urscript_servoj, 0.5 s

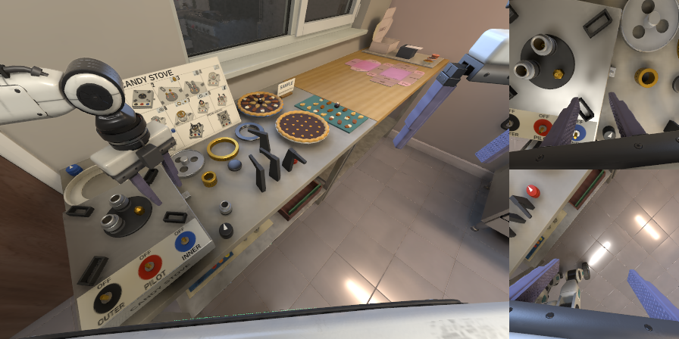R joints 124 73 -93 109 -70 114 -120, 360 -370 282, 0 0 -100, -34 -94 0, 128. L joints 105 49 -102 115 99 -86 -60, 406 202 129, 0 1 -100, 82 -57 -1, 55. Torso joints 387. Base. Camera 148 -5 493, 65 -5 -76, -7 -100 0
servoj([2.1563, 1.2752, -1.6150, 1.9102, -1.2192, 1.9909, -2.0894]) # right
rq_move(0) # right
servoj([1.8406, 0.8559, -1.7724, 2.0116, 1.7291, -1.5095, -1.0432]) # left
rq_move(146) # left
set_torso([0.387])
set_base([0.000, 0.000, 0.0000])

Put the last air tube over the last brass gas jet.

servoj([2.1554, 1.2761, -1.6155, 1.9116, -1.2193, 1.9892, -2.0889]) # right
servoj([1.7669, 0.5115, -1.7814, 1.8967, 1.7049, -1.4097, -0.7787]) # left
set_base([0.000, 0.000, -0.0003])
